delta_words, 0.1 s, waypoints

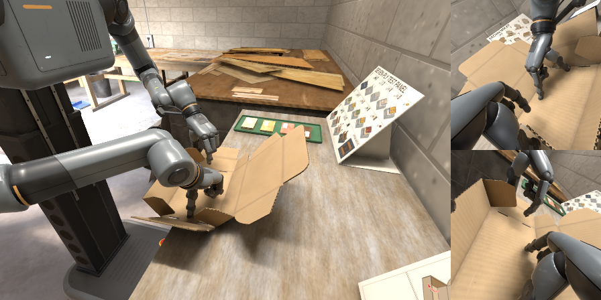R -56 440 437, 1 100 1, 58 -1 82, 73, tips 17 -15 121, 29 106 123, 6 44 75, -13 40 67. L -67 395 585, 9 99 -14, -70 16 70, 29, tips 17 -16 124, 26 -78 125, 6 -44 75, -13 -40 67. Base. Camera 454, 0 53 85, 100 0 0

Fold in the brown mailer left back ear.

R left 1 down 5 near 1 tipaway 0 close 16t501511503i499498501m500500499r500500500 L right 44 down 9 away 74 tipnear 1 ccw 2 tipleft 13 open 1t499500500i500500499m500500500r500501500 B500500500
